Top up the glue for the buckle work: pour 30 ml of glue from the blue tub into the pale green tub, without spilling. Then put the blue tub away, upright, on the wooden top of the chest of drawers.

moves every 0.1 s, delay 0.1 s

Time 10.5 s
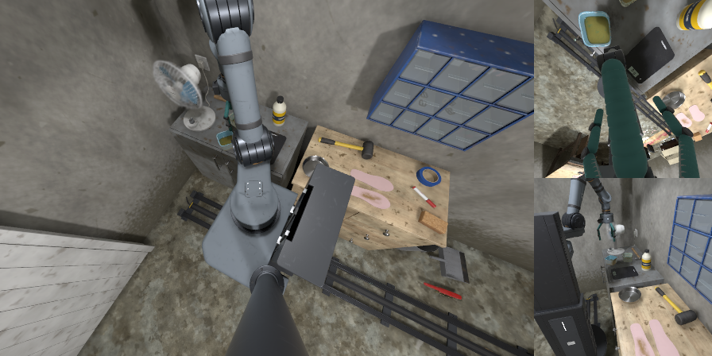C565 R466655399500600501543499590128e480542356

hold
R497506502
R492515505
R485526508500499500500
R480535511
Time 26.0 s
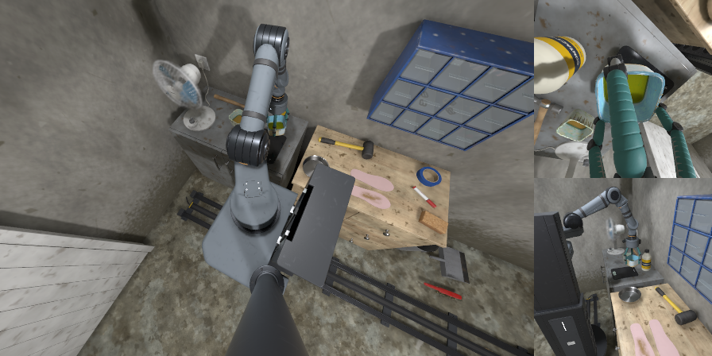C565 R514698422500600500579500438105e507575390

R543503475499504500500e536496491
R542502477500504500500e536497490
R534502481500503500500e527498490
R522501486500502500500e518500493
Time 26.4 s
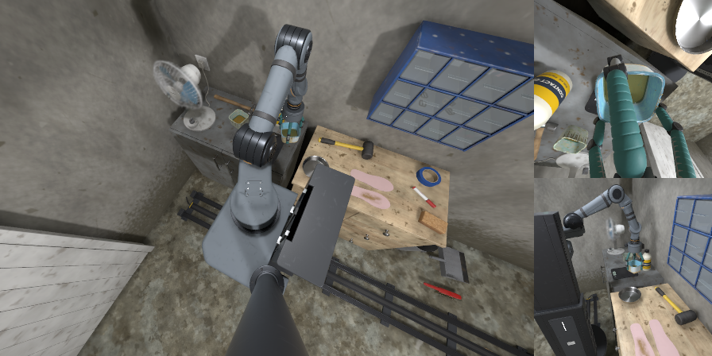C565 R531700413501600500575500434105e518575386

R510500494e509499497
hold
R500500500
hold
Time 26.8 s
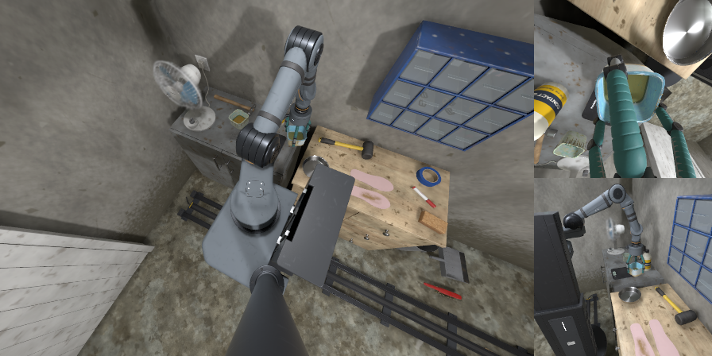C565 R537700410501600500574500433105e523575385

R501499499
R509500495500501500500
R519501489500502500500
R531502483500504500500
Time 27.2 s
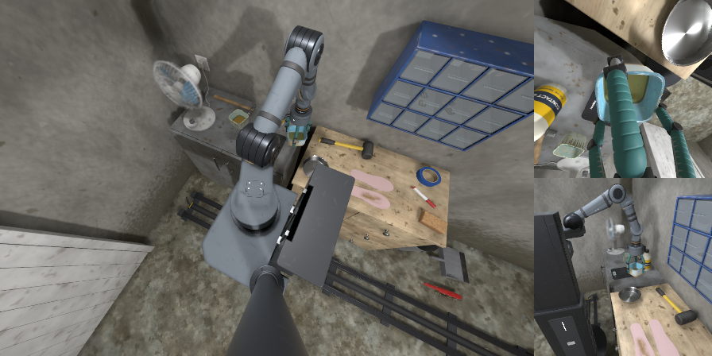C565 R540701408501600500573499432105e527575383

R540502478500504500500
R544502476500504500500
R543502476499504500500
R543502476499504500500
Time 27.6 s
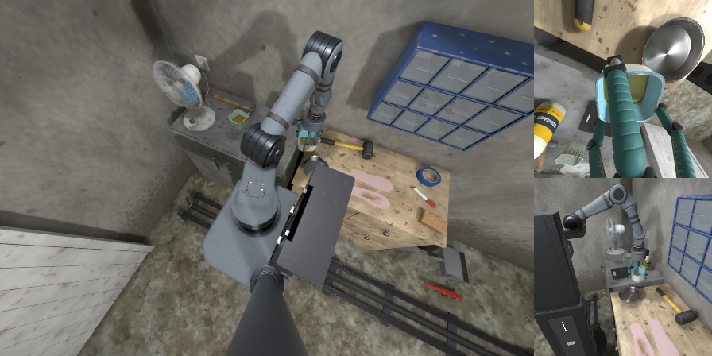C565 R555701400501600500570500428105e537575378

R543502476500505500500
R544502475500505500500
R544503475500504500500
R544503476500504499500
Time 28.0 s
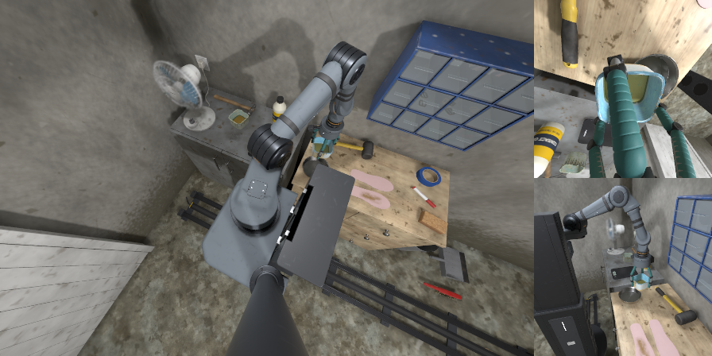C565 R574702389500600499565499424106e551578370

R543502476500504499500
R543502476500504499500
R541505477500504499500
R531515482
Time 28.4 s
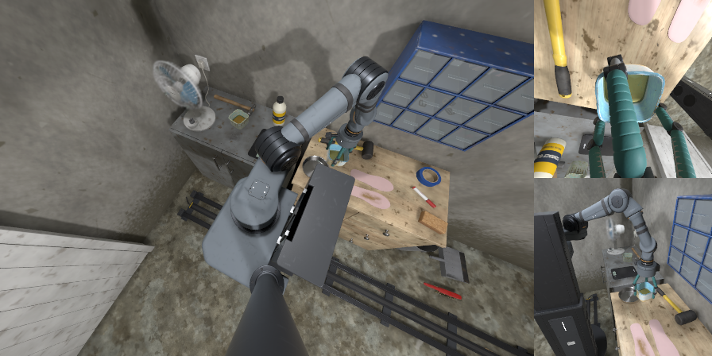C565 R593704379500600499560499420106e564582361

R520525489500501499500
R509532496500501499500
R502532500
R499524501
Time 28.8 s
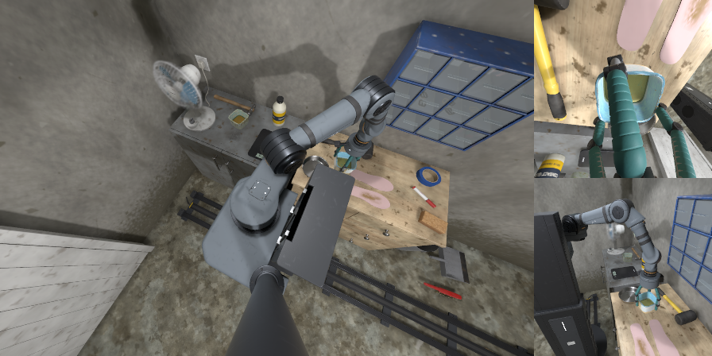C565 R602715373500600499558499418105e573595357

R499514501
hold
R500501500
hold
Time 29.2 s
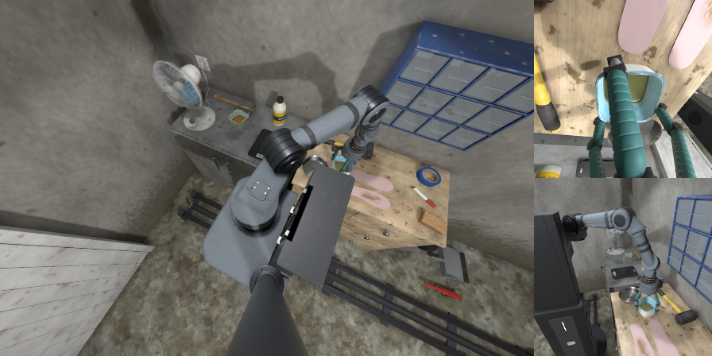C565 R602721374501600499558499418106e573598358

hold
R500501500
R500502500
R500504500501500500500
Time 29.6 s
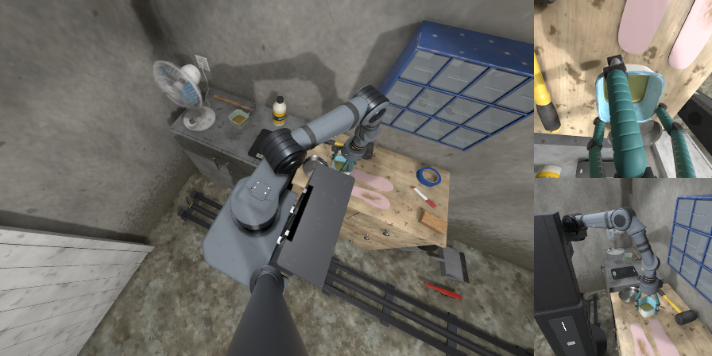C565 R602721374501600499558499418106e573599358

R500504500
R500504500
R500504500500499501500
R500500500500500500500
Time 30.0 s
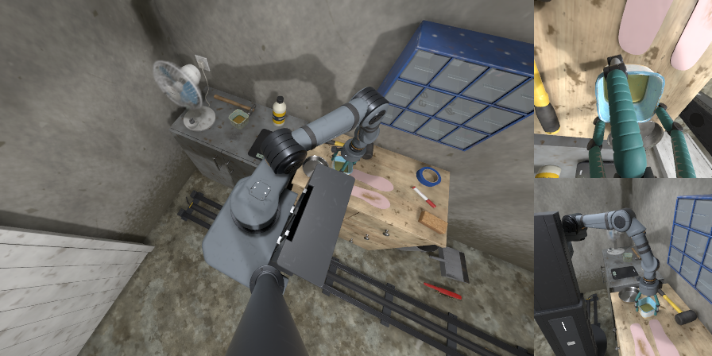C565 R602722374501600500558500418106e573600357

hold
hold
hold
hold
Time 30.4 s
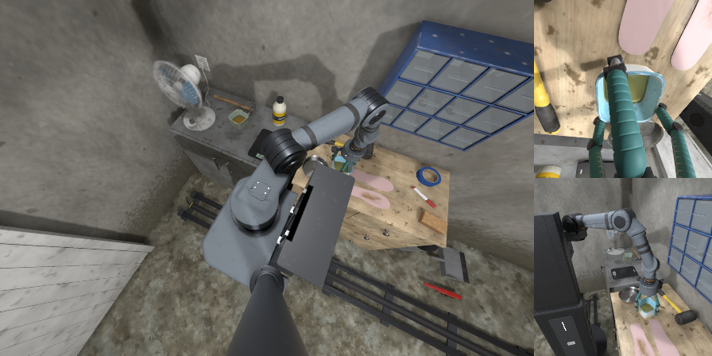C565 R602722373501600500558500418106e573600357

hold
R500500501500499500522
hold
R500500500
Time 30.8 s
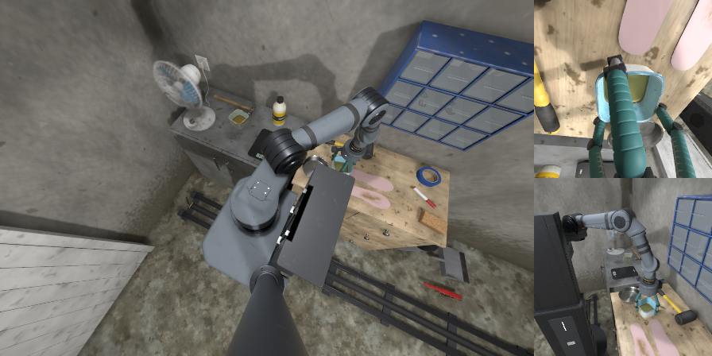C565 R602722374501600500558500419106e573600357

hold
hold
hold
R500497500
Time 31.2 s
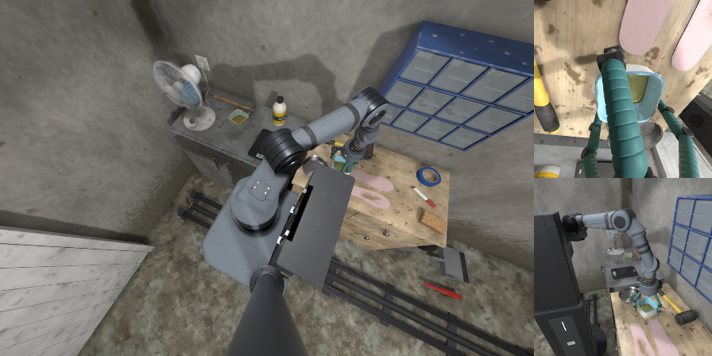C565 R602722374501600500558500419128e573600357

R500491500
R500483499
R501475499
R501469499
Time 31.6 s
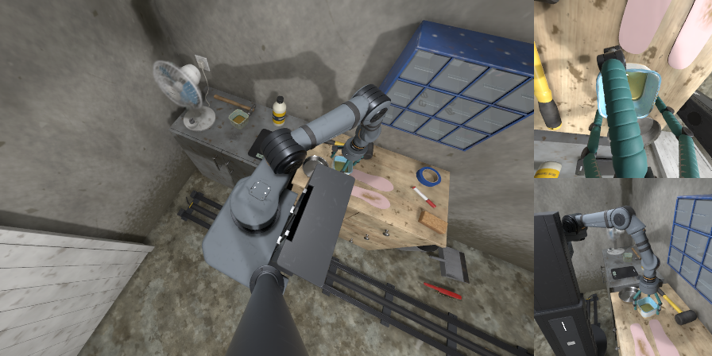C565 R602719373501600500559500419128e573596357

R500464500
R499464500
R499471501
R499481501
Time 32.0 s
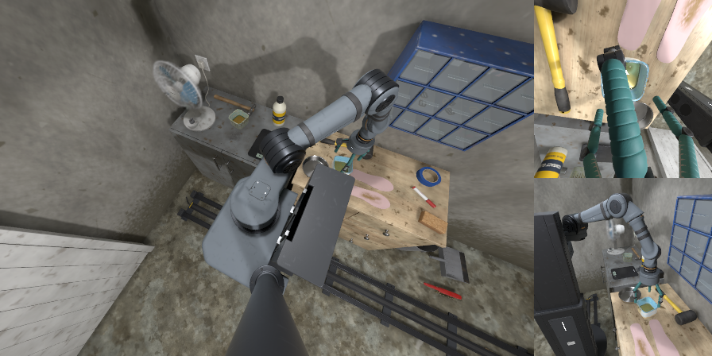C565 R603704373501600501559500419128e570584355

R500492501
R500498500
R500500500
hold
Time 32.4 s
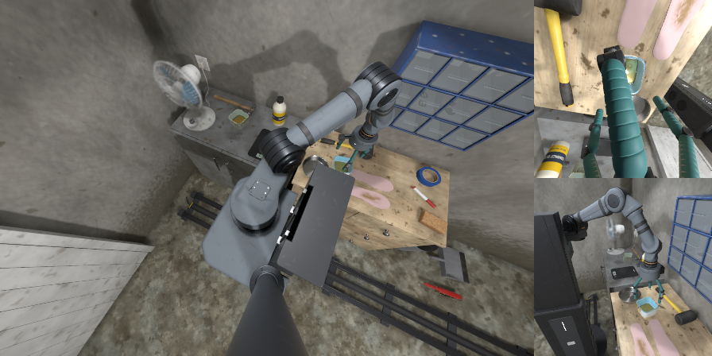C565 R602699374501600500559500419128e568580355

hold
hold
hold
hold
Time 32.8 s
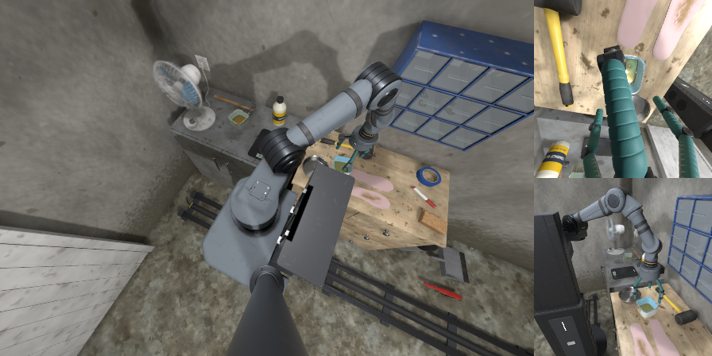C565 R602699374501600500559500419128e568580355

hold
hold
hold
hold
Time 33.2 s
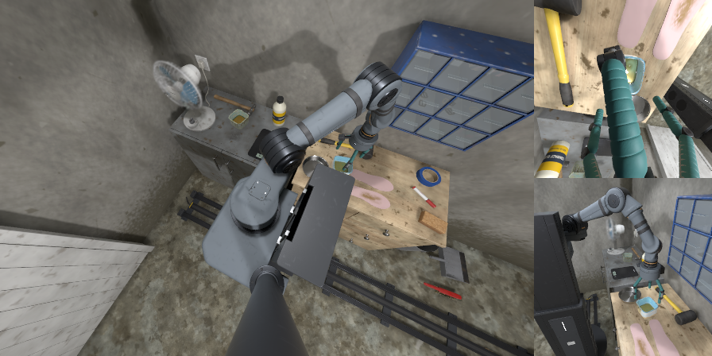C565 R602699374501600500558500419128e568580355

hold
hold
hold
hold
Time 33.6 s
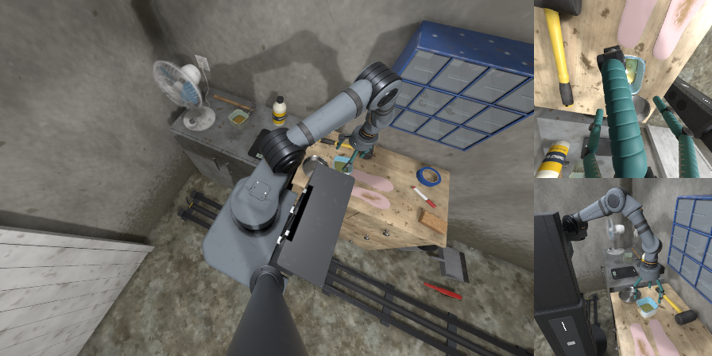C565 R602699374501600500558500419128e568580355

hold
hold
hold
hold
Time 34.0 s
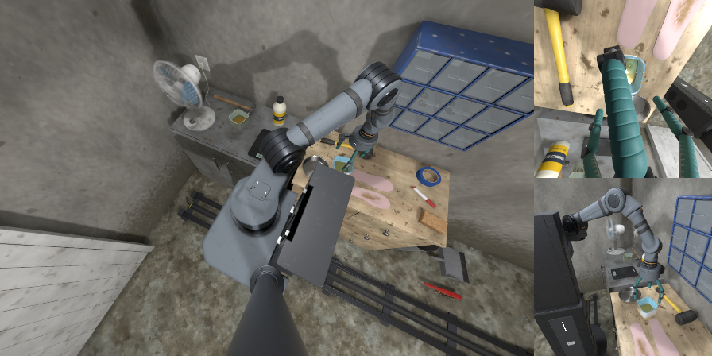C565 R602699374501600500558500419128e568580355

done
